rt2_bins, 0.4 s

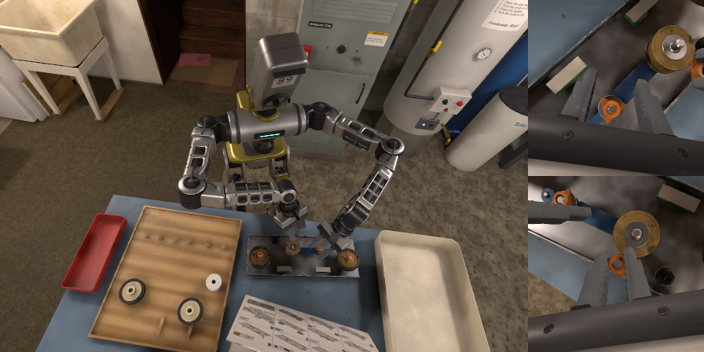R 457 22 84, 39 17 -90, 39 -92 0, 18. L 525 85 67, 21 -55 -81, -93 -36 0, 42. Base. Camera 776 -221 1014, -53 17 -83, 23 97 5

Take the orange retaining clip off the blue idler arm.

0 95 140 105 127 129 78 254 129 146 150 131 131 150 158 128 128 128
